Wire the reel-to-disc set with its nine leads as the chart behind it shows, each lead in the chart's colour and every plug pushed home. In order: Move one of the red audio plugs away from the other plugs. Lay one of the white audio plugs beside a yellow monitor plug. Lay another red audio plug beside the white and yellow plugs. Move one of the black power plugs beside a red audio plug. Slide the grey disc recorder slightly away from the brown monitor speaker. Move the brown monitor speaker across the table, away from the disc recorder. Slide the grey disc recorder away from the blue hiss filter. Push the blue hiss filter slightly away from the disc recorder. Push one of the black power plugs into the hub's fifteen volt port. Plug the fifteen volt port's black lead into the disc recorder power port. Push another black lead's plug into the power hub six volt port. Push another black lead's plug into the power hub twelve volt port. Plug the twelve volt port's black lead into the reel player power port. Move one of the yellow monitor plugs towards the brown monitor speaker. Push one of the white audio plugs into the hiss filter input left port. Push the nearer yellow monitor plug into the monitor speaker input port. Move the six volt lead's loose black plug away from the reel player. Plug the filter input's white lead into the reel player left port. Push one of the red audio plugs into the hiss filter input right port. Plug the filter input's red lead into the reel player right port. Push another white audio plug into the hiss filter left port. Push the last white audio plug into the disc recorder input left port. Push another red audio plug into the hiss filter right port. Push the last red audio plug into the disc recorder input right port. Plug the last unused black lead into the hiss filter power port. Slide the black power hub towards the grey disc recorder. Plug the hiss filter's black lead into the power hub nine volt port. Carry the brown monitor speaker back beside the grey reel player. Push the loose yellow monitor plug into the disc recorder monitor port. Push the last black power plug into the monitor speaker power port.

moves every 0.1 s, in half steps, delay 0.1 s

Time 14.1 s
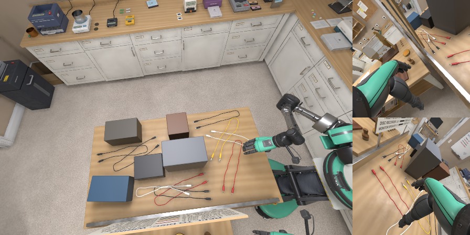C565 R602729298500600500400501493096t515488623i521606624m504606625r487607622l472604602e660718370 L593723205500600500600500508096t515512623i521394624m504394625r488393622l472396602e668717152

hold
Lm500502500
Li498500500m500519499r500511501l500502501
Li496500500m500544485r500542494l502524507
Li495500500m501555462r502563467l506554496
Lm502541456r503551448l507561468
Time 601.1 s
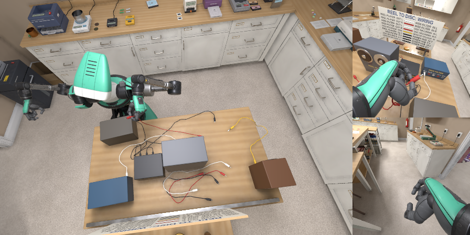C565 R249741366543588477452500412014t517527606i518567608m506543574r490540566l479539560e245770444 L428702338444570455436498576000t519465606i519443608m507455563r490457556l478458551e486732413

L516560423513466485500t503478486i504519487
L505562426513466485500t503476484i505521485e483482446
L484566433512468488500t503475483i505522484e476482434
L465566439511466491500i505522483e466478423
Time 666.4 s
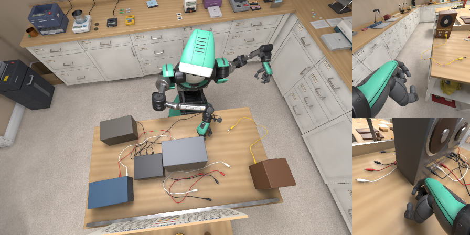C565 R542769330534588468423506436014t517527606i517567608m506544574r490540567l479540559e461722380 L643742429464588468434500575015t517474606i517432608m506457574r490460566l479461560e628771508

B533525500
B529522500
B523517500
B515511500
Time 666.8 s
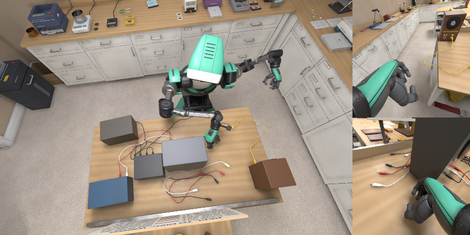C565 R555769317534589468423506436014t517527606i517567608m506544574r490540567l479540559e475722365 L655742416464588468434500575015t517474606i517432608m506457574r490460566l479461560e642771494

hold
hold
hold
hold
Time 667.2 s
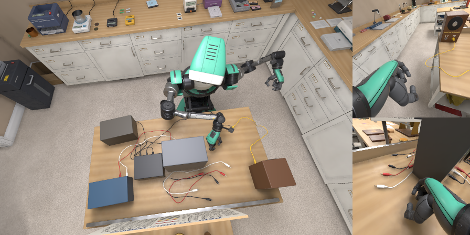C565 R555769316534588468423506436014t517527606i517567608m506544574r490540567l479540559e476722364 L656741415464588468434500575015t517474606i517432608m506457574r490460566l479461560e643771492

hold
R508498488500496500500
R516494476498492501500
R529494457499488503500
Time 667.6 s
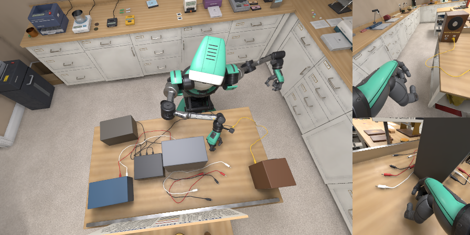C565 R557769314535588469425506435014t517527606i517567608m506544574r490540567l479540559e476722364 L656742414464588468434500575015t517474606i517432608m506457574r490460566l479461560e643771492

R539496439499482503500
R540500426497478503500e535510496
R534504422496476502500e531514495
R523512427496478500500e522518495
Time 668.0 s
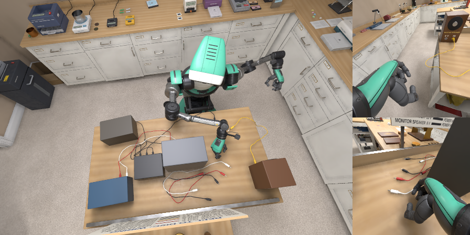C565 R565769300537589473435504424014t517527606i517567608m506544574r490540567l479540559e484725363 L656742415464588468434500575015t517474606i517432608m506457574r490460566l479461560e643771492

R515518439494480501500e511522495
R508520459496486500500e508520494
R506516480497494499500e505512498
R503508492e502506499
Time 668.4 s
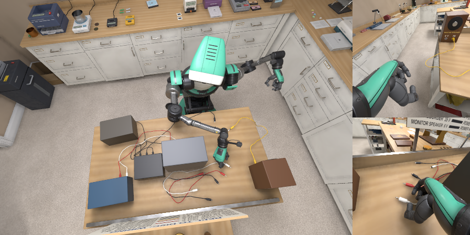C565 R568773290539589476443502418014t517527606i517567608m506544574r490540567l479540559e487729362 L656742414464588468434500575015t517474606i517432608m506457574r490460566l479461560e643771492

R502502499
hold
hold
R503504497
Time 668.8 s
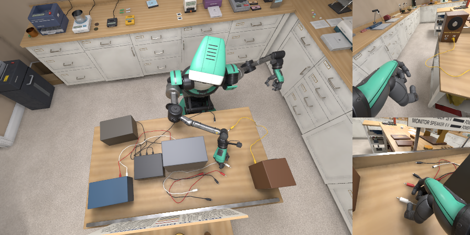C565 R568773290539588475443502418014t517527606i517567608m506544574r490540567l479540559e487729362 L656742415464588468434500575015t517474606i517432608m506457574r490460566l479461560e643771492

R508512494
R514522492
R513528490
R511528491
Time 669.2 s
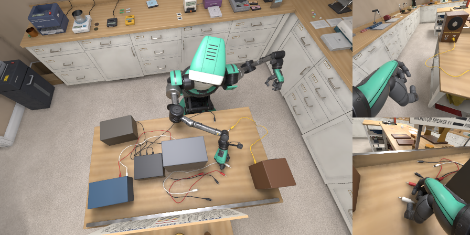C565 R570777288539588475443502418014t517527606i517567608m506544574r490540567l479540559e490732361 L656742415464588468434500575015t517474606i517432608m506457574r490460566l479461560e643771492

R508524492
R505518496
R502510499
R501506502
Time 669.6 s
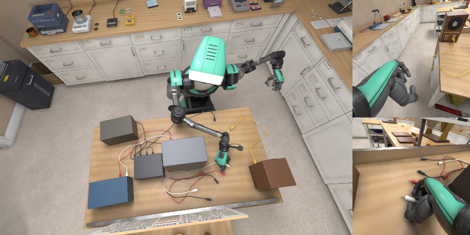C565 R571781287539588475443502418014t517527606i517567608m506544574r490540567l479540559e492734361 L656742415464588468434500575015t517474606i517432608m506457574r490460566l479461560e643771492

hold
hold
R500502500t500505500i500495500
R500500500
hold
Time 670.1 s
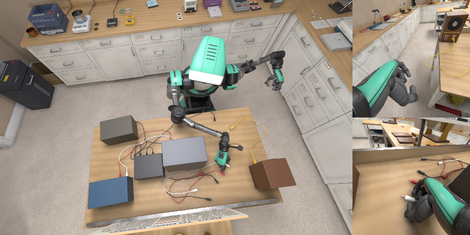C565 R571781287539588475443502418011t517529606i517565607m507544574r490540567l479540559e492734361 L656742415464588468434500575015t517474606i517432608m506457574r490460566l479461560e643771492

Ri500495500
Rt500501500
Rt500502500i500495500
Rt500503500i500495500
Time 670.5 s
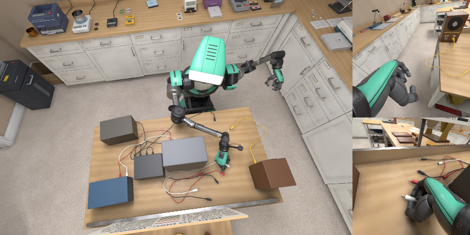C565 R572781287539588475443502418005t517532606i518560608m507544574r490540567l479540559e492734361 L656742415464588468434500575015t517474606i517432608m506457574r490460566l479461560e643771492

R500498500t500503500
R500494500t501504498i501496498r500500499
R501488502t502514492i503487492m500500497r500500497l500500498e501490502
R502476504499498498500t503518489i504484489e499482503
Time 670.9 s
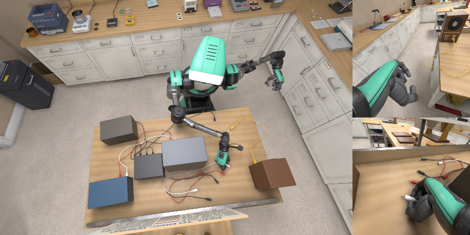C565 R572780287539588475443502418001t518534606i519557607m507544573r490540565l479540559e492733361 L656742414464588468434500575015t517474606i517432608m506457574r490460566l479461560e643771492

R503464507497496497500t501513493i502488493m500500497r500500497l501500497
R506452515494492492500t501511495i502489494m500500497r500500497
R513446525493486488500m500500497r500500497l501500498
R515436530491482484500t502511494m500500497r500500497l500500498
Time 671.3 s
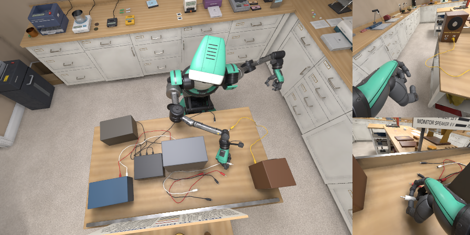C565 R573771290545585474448502414000t517535606i519557608m507544569r490540562l479540556e488729362 L656742415464588468434500575015t517474606i517432608m506457574r490460566l479461560e643771492

R518434536489478481500
R521432539489478479500m500500497r500500497l500500498e454484505
R521432539491478480500t503512493i503488493m500500497l500501498e459482507
R524432535493478479500m500500497r500501498l500501498e470482507
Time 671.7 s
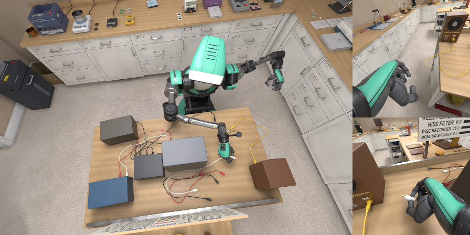C565 R578758297559577476460501408000t517535606i519557608m507544566r490539559l479540554e480727362 L656742415464588468434500575015t517474606i517432608m506457574r490460566l479461560e643771492

R525434533494478481500t502511494i502489494m500501497r500501498l500501498
R528432534494478481500
R528434534496480480500r499501499l500501499
R530434533496480480500
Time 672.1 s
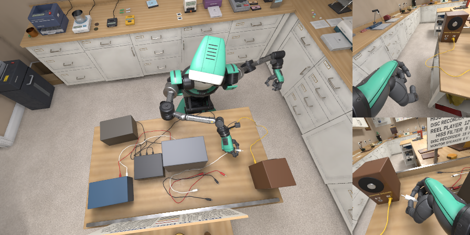C565 R584744305572567483475502403001t518535606i519557608m507545563r490540557l478541551e475724363 L656742415464588468434500575015t517474606i517432608m506457574r490460566l479461560e643771492

R530434533496480482500
R530434533496480482500r500502499e497490503
R530432533498478481500
R528432534498478481500
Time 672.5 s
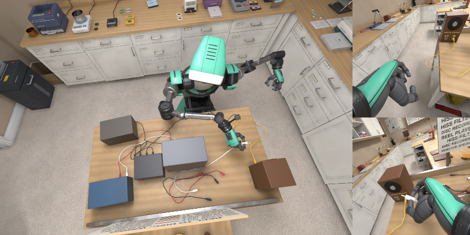C565 R591728313583555494492502400001t518535606i519557608m507545563r490542556l478542551e474723364 L656742415464588468434500575015t517474606i517432608m506457574r490460566l479461560e643771492

R527434532500480480500
R528434534500480480500
R527436536500480480500t502512493i503488493e509494500
R524438544501482482500t502511494i502489494
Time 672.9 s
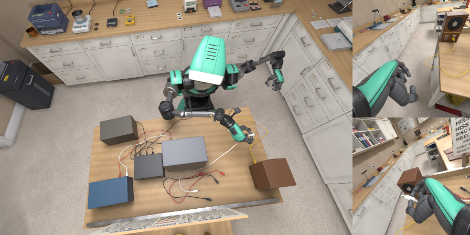C565 R597714320590543507506502400001t518535606i518557608m507545563r490543556l478542551e475722364 L656742414464588468434500575015t517474606i517432608m506457574r490460566l479461560e643771492

R520440550501484482500
R519446553502484484500
R517446554502486484500
R516446556502486484500
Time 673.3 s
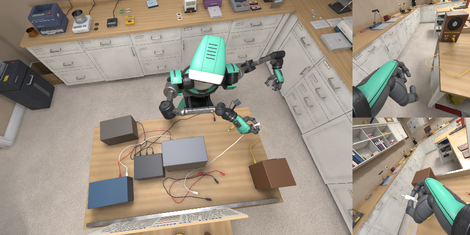C565 R601703330593534516517502401001t518535606i519557608m507545563r490543556l478542551e476722364 L656742415464588468434500575015t517474606i517432608m506457574r490460566l479461560e643771493

R517446558504486485500e508486503
R517446558504484485500
R517446558504486485500
R516444556504486485500
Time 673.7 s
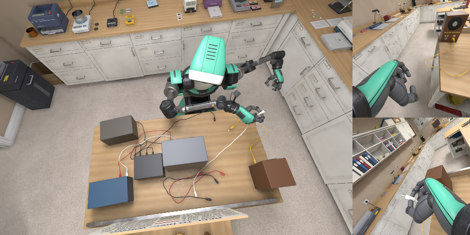C565 R605691342594523527527502404001t518535606i519557608m507545563r490543556l478542551e478720365 L656742415464588468434500575015t517474606i517432608m506457574r490460566l479461560e643771492

R516446556504486485500
R513452560503486486500
R508460564503488488500e506490504
R500470570503490492500e496486506
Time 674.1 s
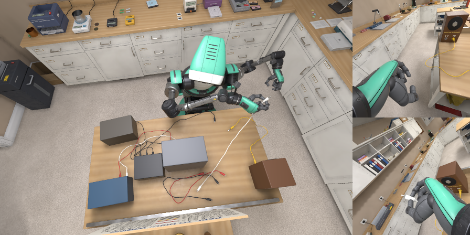C565 R608680357592511537537502407001t518535606i519557608m507545563r490543556l478542551e481718365 L656742415464588468434500575015t517474606i517432608m506457574r490460566l479461560e643771492

R492478576502490495500e488484507
R488486577502492495500
R489488579502492495500
R489490579503492497500
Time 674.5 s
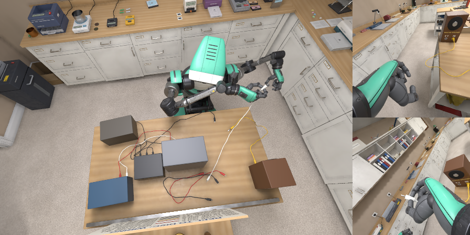C565 R606676371591508542542502409001t518535606i519557608m507545563r490543556l478542551e479715366 L656742415464588468434500575015t517474606i517432608m506457574r490460566l479461560e643771492

R489490575501492497500
R492494547
R497498519
hold
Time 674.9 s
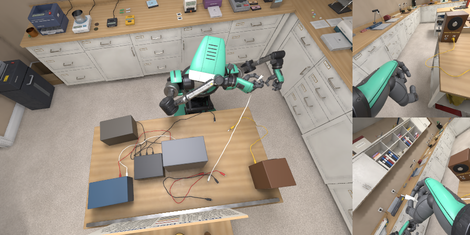C565 R604675383589506545545502411001t518535606i519557608m507545563r490543556l478542551e478714367 L656742415464588468434500575015t517474606i517432608m506457574r490460566l479461560e643771492

hold
hold
hold
hold
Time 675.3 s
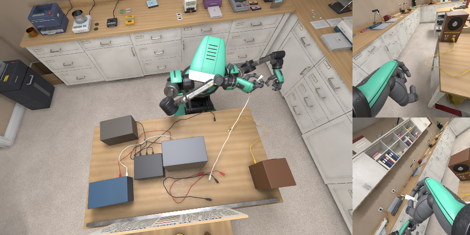C565 R604675383589506545545502411001t518535606i519557608m507545563r490543556l478542551e479714367 L656742415464588468434500575015t517474606i517432608m506457574r490460566l479461560e643771492

R496496530502496499500e493490505
R491492559503494497500
R490490561
R494494540501496497500
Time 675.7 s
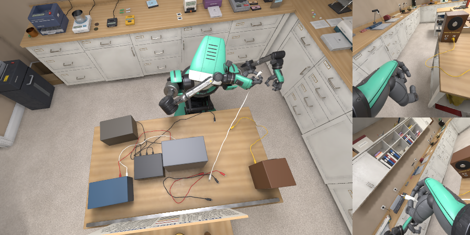C565 R603673392588504548548502412001t518535606i519557608m507545563r490543556l478542551e478712368 L656742415464588468434500575015t517474606i517432608m506457574r490460566l479461560e643771492

R497498519
hold
hold
hold
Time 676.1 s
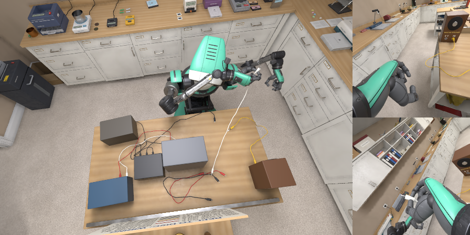C565 R602673394587503549549502413001t518535606i519557608m507545563r490543556l478542551e478712368 L656742414464588468434500575015t517474606i517432608m506457574r490460566l479461560e643771492

hold
R500498500
hold
hold
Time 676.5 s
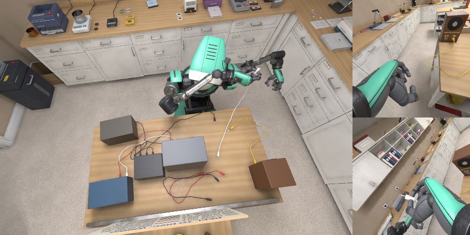C565 R602673394587503549549502413001t518535606i519557608m507545563r490543556l478542551e478712368 L656742415464588468434500575015t517474606i517432608m506457574r490460566l479461560e643771492

hold
hold
hold
hold
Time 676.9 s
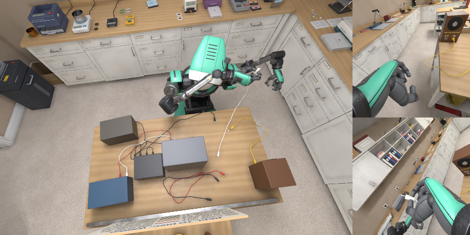C565 R602673394587503549549502413001t518535606i519557608m507545563r490543556l478542551e478712368 L656742415464588468434500575015t517474606i517432608m506457574r490460566l479461560e643771492

hold
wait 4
R498488501
R496476500
R492458501501500497500
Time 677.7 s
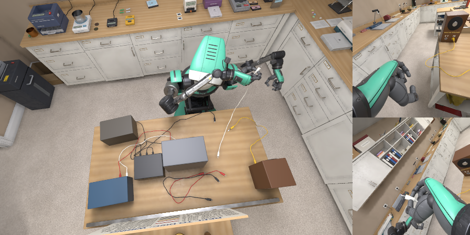C565 R602672394587503549549502413001t518535606i519557608m507545563r490543556l478542551e478711368 L656742415464588468434500575015t517474606i517432608m506457574r490460566l479461560e643771492

R491448500502500495500
R491454500e502482510
R494468501501500497500e498484510
R496482502e501490506
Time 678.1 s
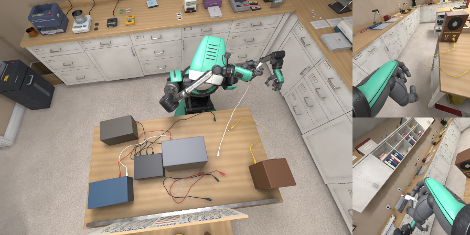C565 R601663394587501549549502413001t518535606i519557608m507545563r490543556l478542551e479708370 L656742415464588468434500575015t517474606i517432608m506457574r490460566l479461560e643771492

hold
hold
hold
hold
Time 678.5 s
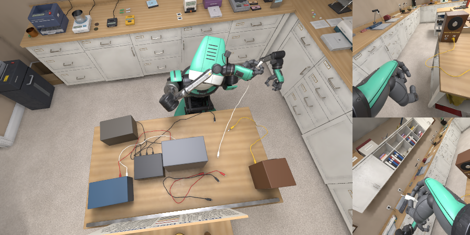C565 R600661394587500549549502413001t518535606i519557608m507545563r490543556l478542551e479707370 L656742415464588468434500575015t517474606i517432608m506457574r490460566l479461560e643771492

hold
hold
B500497500
B500490500
R496498500 B500483500
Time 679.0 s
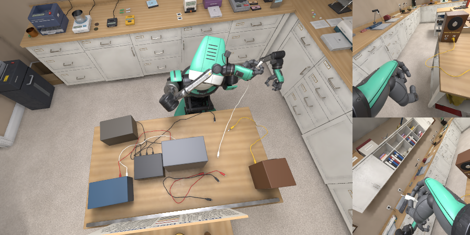C565 R601661394587500549549502413001t518535606i519557608m507545563r490543556l478542551e479707370 L656742415464588468434500575015t517474606i517432608m506457574r490460566l479461560e643771492

B501476500
B501469500
B501462500
B500456500
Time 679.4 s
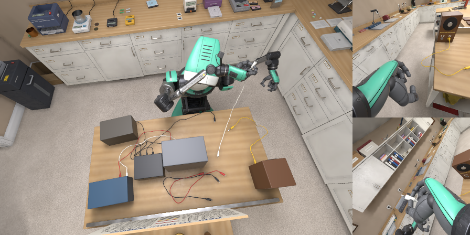C565 R591661393587500549549502413001t518535606i519557608m507545563r490543556l478542551e469707369 L647742413464588468434500575015t517474606i517432608m506457574r490460566l479461560e633771491

B501451500
B501445500
B501440500
B501436500
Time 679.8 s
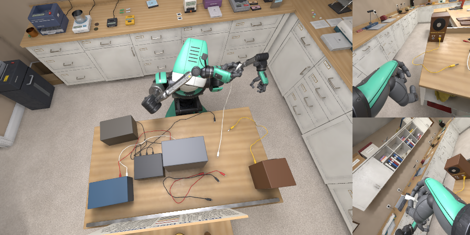C565 R571661391587500549549502413001t518535606i519557608m507545563r490543556l478542551e449707367 L627742411464587468434500575015t517474606i517432608m506457574r490460566l479461560e613771488

B501433500
B501430500
B501427500
B502425499
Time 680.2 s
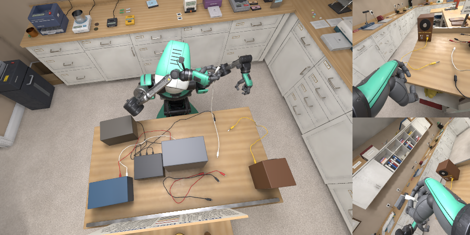C565 R543661387587500549549502413001t518535606i519557608m507545563r490543556l478542551e422707363 L599742407464588468434500575015t517474606i517432608m506457574r490460566l479461560e586771485

B502425500
B501425500
B501425500
B501426500
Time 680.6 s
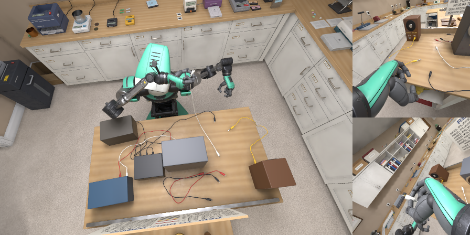C565 R512661383587500549549502413001t518535606i519557608m507545563r490543556l478542551e390707359 L567742403464588468434500575015t517474606i517432608m506457574r490460566l479461560e555771481

B502429500
B501432500
B501435500
B501439500
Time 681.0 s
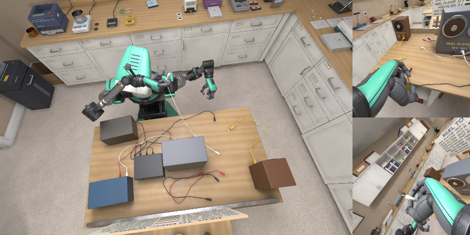C565 R482661379587500549549502413001t518535606i519557608m507545563r490543556l478542551e361707355 L537742399464588468434500575015t517474606i517432608m506457574r490460566l479461560e525771477

B501443499
B501448499
B501454500
B501461500
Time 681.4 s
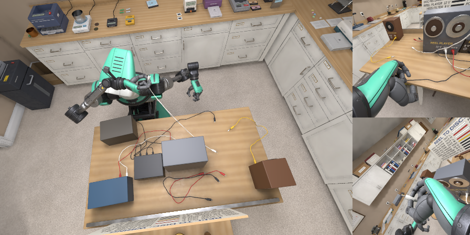C565 R458661376587500549549502413001t518535606i519557608m507545563r490543556l478542551e337707353 L513742396464588468434500575015t517474606i517432608m506457574r490460566l479461560e501771474

B500467500
B500473500
B501480500
B501488500
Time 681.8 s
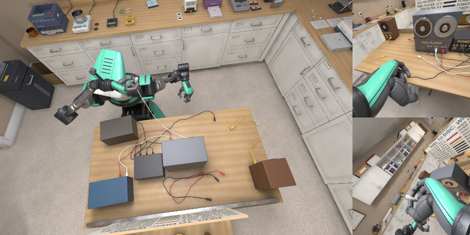C565 R443661374587500549549502413001t518535606i519557608m507545563r490543556l478542551e322707351 L499742395464588468434500575015t517474606i517432608m506457574r490460566l479461560e487771472

hold
hold
hold
hold
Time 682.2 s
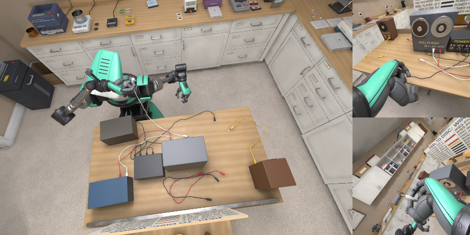C565 R441661374587500549549502413001t518535606i519557608m507545563r490543556l478542551e319707350 L496742394464588468434500575015t517474606i517432608m506457574r490460566l479461560e484771472

hold
hold
hold
hold
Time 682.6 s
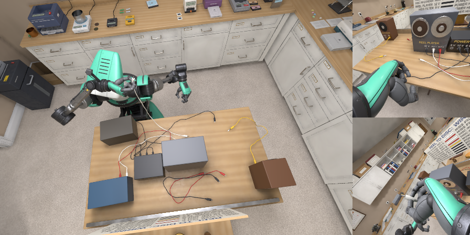C565 R440661374587500549549502413001t518535606i519557608m507545563r490543556l478542551e319707350 L496742394464588468434500575015t517474606i517432608m506457574r490460566l479461560e484771472

hold
hold
hold
hold
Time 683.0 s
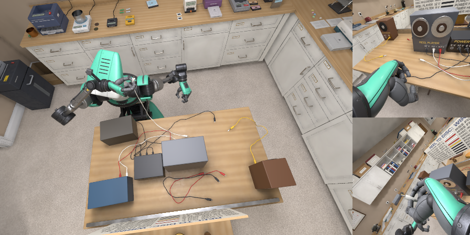C565 R441661374587500549549502413001t518535606i519557608m507545563r490543556l478542551e319707350 L496742394464588468434500575015t517474606i517432608m506457574r490460566l479461560e484771472

hold
R498506486499504503500
R496516467499510507500
R494530441499520512500
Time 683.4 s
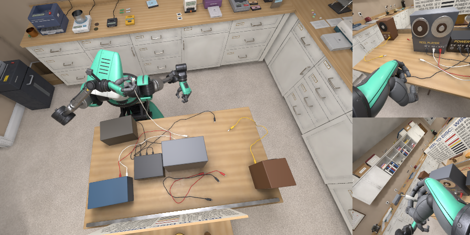C565 R441661373588501548548502412001t518535606i519557608m507545563r490543556l478542551e319707350 L496742394464588468434500575015t517474606i517432608m506457574r490460566l479461560e484771472

R493542424498526516500
R491546414499530518500e479500503
R490548408500530520500t501511494e481494506
R490548408500530520500t501513493i503487492
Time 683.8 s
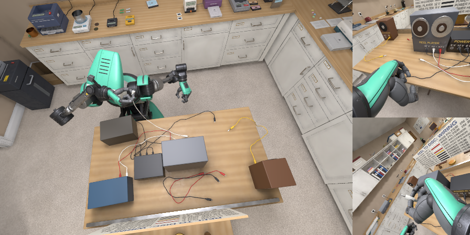C565 R440670358594510533532505405001t518535606i519557608m507545563r490543556l478542551e316708350 L496742394464588468434500575015t517474606i517432608m506457574r490460566l479461560e484771472

R487548412502530519500t502516491i504485490
R485550421502532519500t502518489i504483488
R479552433502532519500t502516491i503485490
R471554445503530521500t502518489i504483488e487488510
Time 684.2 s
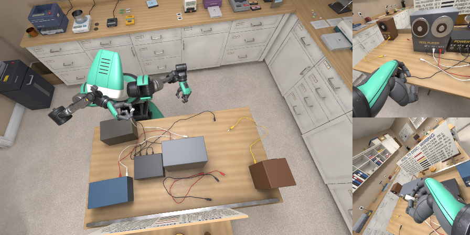C565 R437681338596523512510509401000t518535606i519557607m507545563r490543556l478542551e314708351 L496742394464588468434500575015t517474606i517432608m506457574r490460566l479461560e484771472

R466554452504530520500t503520487i505481486
R465554456506530519500t503522485i504479484
R465556456506530519500t503523484i505478483
R465556456506530519500
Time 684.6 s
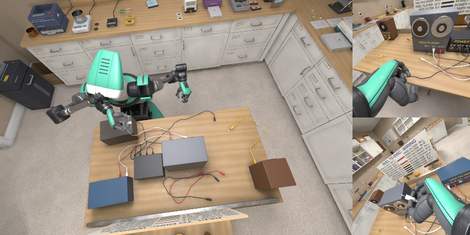C565 R430693327593536492487511401000t518536606i519557607m507545563r490543556l478542551e311706352 L496742394464588468434500575015t517474606i517432608m506457574r490460566l479461560e484771472

R465554456508530518500
R465554454510530518500e506492504
R467556454510530518500e508492503
R467556455510530518500e512494501
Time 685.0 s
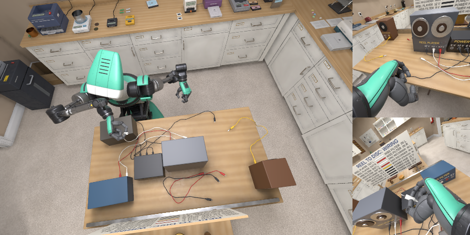C565 R422707315582550474462514408000t518536606i519557608m507545563r490543556l478542551e311705353 L496742394464588468434500575015t517474606i517432608m506457574r490460566l479461560e484771472

R465556456512530517500
R464556457514530516500
R464556459515528513500t503521486i505479484
R463558466515528513500t503519488i504481487
